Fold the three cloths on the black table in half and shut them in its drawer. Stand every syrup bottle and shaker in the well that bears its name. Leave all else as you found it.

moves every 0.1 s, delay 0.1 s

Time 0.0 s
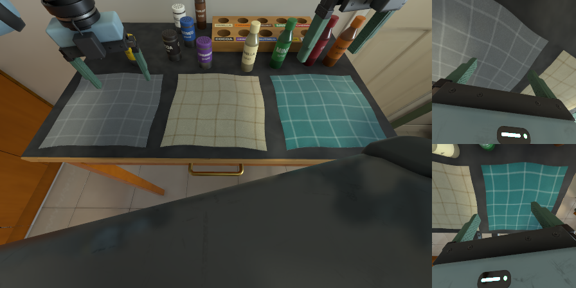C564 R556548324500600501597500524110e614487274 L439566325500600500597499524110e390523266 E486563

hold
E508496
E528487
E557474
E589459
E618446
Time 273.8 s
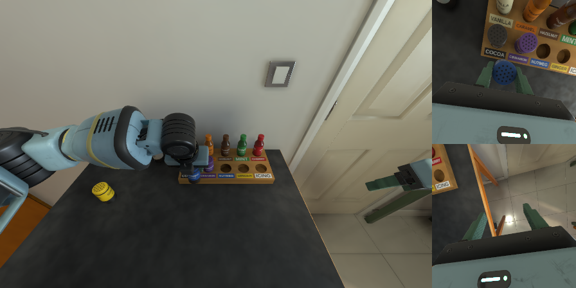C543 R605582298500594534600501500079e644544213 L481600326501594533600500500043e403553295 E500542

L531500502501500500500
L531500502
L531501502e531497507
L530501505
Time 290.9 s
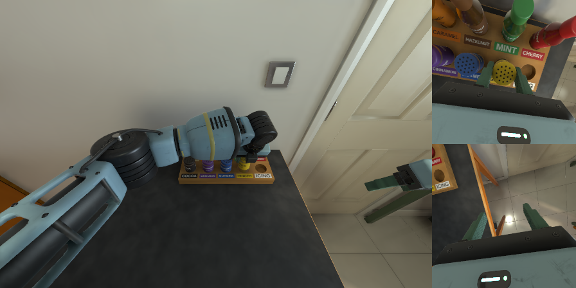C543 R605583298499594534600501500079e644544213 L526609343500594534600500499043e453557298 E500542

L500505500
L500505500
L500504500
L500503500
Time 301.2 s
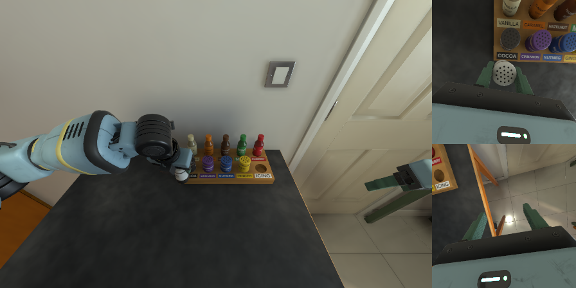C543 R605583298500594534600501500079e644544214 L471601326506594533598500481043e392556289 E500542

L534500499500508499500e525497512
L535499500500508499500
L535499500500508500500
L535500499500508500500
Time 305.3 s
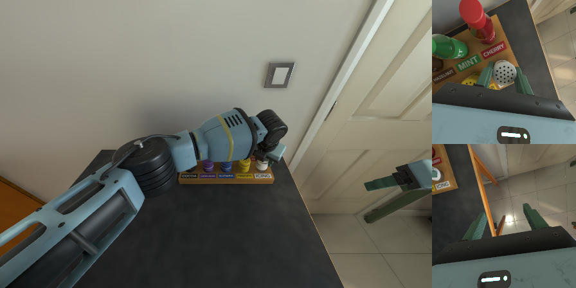C543 R605583298499594534600501500079e644545214 L545610343521594527578500438043e464558295 E500542

L500504499
L500504499
L500503500
L500503500
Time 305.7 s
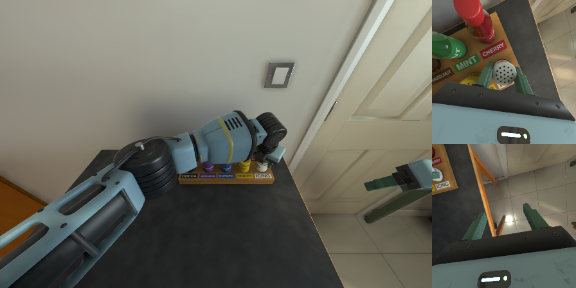C543 R605583298499594534600501500079e644545214 L545612343521594527578500438043e464559295 E500542

L500503500
L500503500
L500503500
L500503500
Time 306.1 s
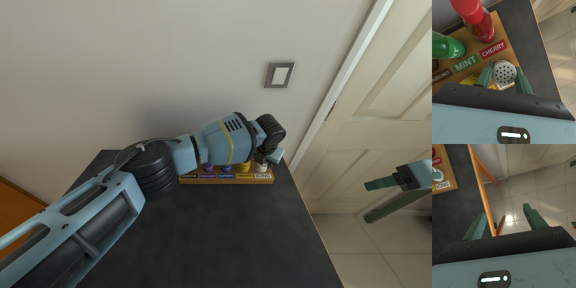C543 R605583298499594534600501500079e644545214 L545613343521594527578500438043e464560295 E500542

L500500500
hold
hold
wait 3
L500500500500500500513
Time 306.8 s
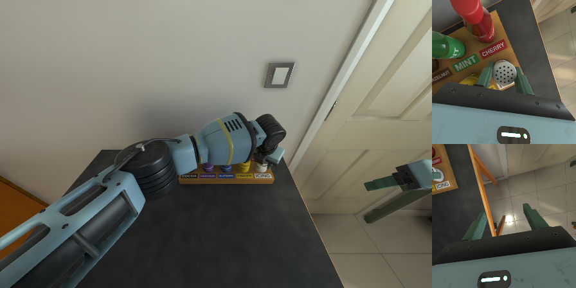C543 R605583298499594534600501500079e644545214 L545613343521594527578500438043e464560295 E500542

hold
hold
hold
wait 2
L498492498
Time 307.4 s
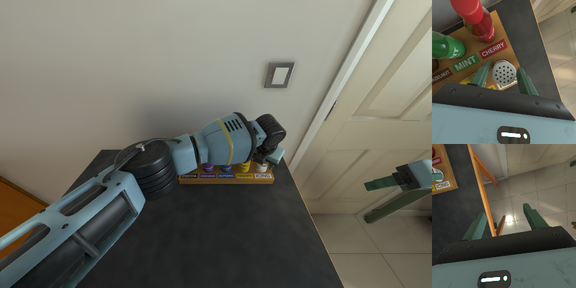C543 R605583298499594534600501500079e644545214 L545613343521594527578500438056e464560295 E500542

L496483496
L493473492
L489467488500500500503
L481469485500498500500
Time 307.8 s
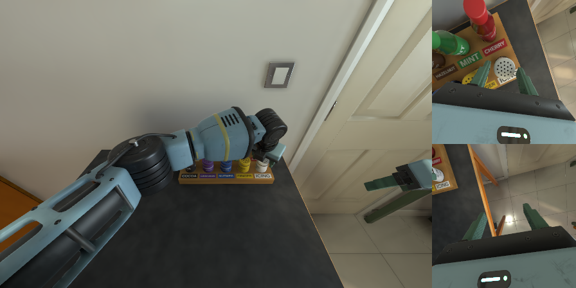C543 R605583298499594534600501500079e644545214 L543606341521594527578500438056e461557296 E500542

L474476483500495500500
L469482481500494500500e465491508
L466484479499493500505e464491506
L465486478499493500500
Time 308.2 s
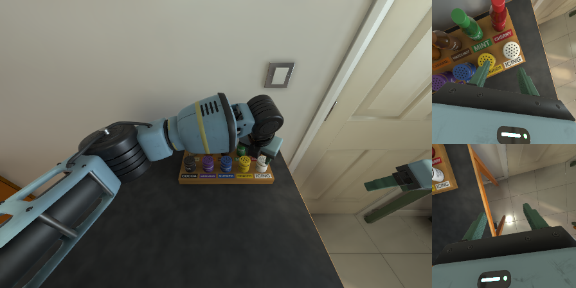C543 R605583298499594534600501500079e644545213 L533595334520594529582500442059e448553300 E500542

L465486479500493500500
L463489481500493500500
L461491484499494500504
L459494487499494500500
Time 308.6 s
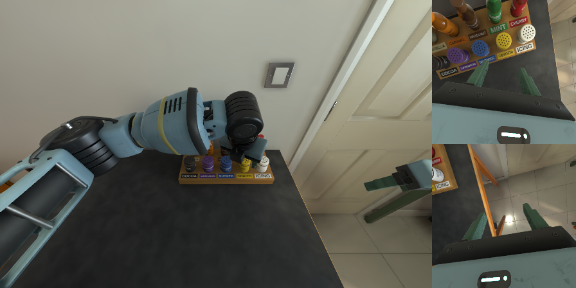C543 R605583298499594534600501500079e644545214 L518589325517594531587500451064e432551301 E500542

L457497489499494501500e463498495
L457497490499494501500e462497493
L457497491499494500500e462498491
L457498491499494500500
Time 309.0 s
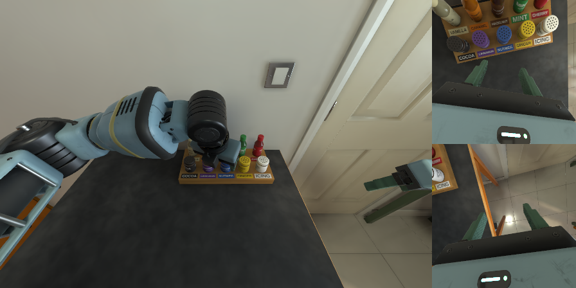C543 R605583298499594534600501500079e644545214 L500587320514594532591500459068e416551299 E500542

L457497491500494500504
L458497491500494501500
L458497491500494501500
L457497491500494500500
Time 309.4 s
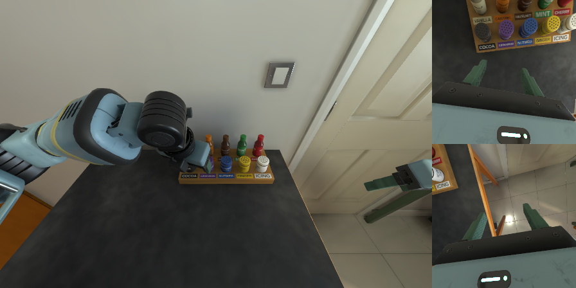C543 R605583298499594534600501500079e644545214 L481585316512594533595500467072e400551293 E500542

L457497491499494500500
L457497491499494500500
L457497491500494501503e464496472
L457497490500494501500e465495469
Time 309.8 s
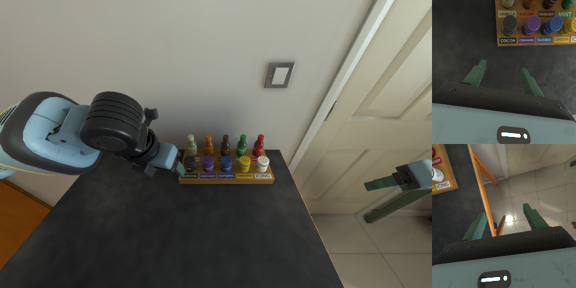C543 R605583298499594534600501500079e644545214 L462584312509594533597499476072e383551284 E500542

L458497490500494500500e467495466
L458497491499494500500
L457497491499494500503
L457497491500494500500
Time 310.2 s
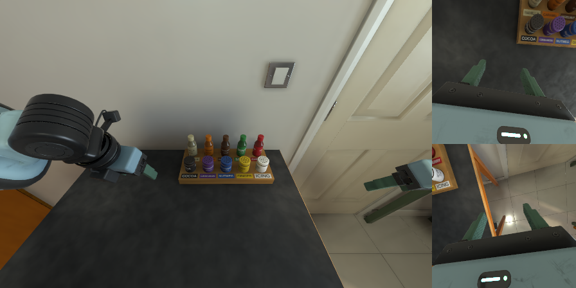C543 R605583298499594534600501500079e644545214 L444583308506594534599500485075e369549269 E500542

L457497491500494500500
L457497491500494501500
L459497491500494501500
L467498493500495500500
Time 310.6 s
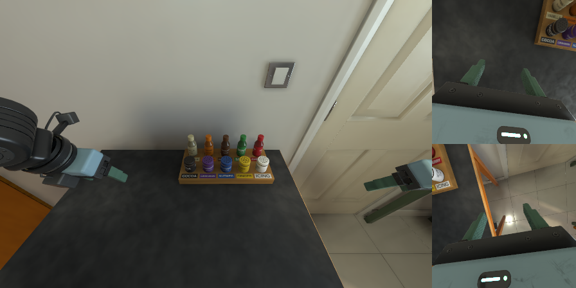C543 R605583298499594534600501500079e644545214 L425581304502594534600500494078e358548250 E500542

L477499495500497500503
L489499498500498500500
hold
L500500500
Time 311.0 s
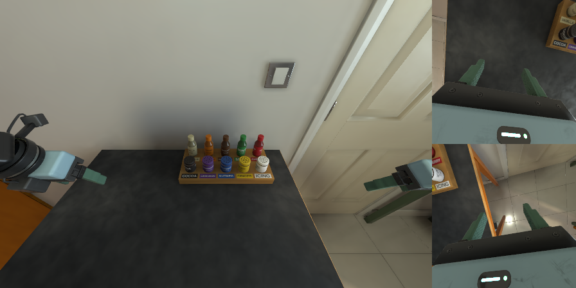C543 R605583298499594534600501500079e644545214 L415581302501594535600500499081e354547239 E500542

hold
hold
hold
hold
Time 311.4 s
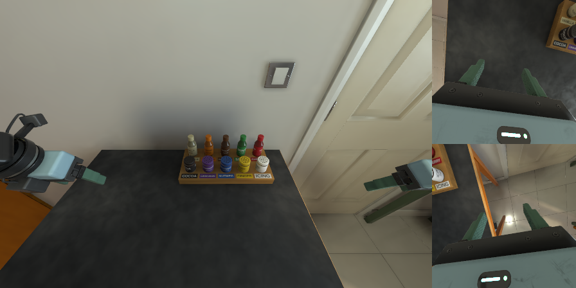C543 R605583298499594534600501500079e644545214 L415581302501594535600500499081e354547239 E500542

hold
hold
hold
hold
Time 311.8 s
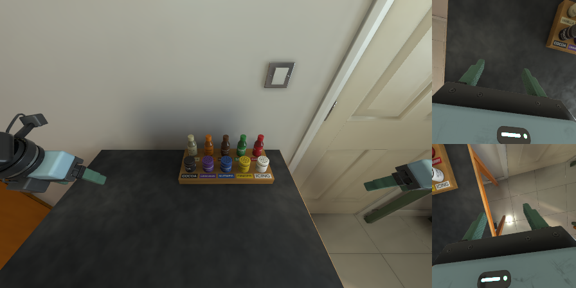C543 R605583298499594534600501500079e644545214 L415581302501594535600500499081e354547239 E500542

done
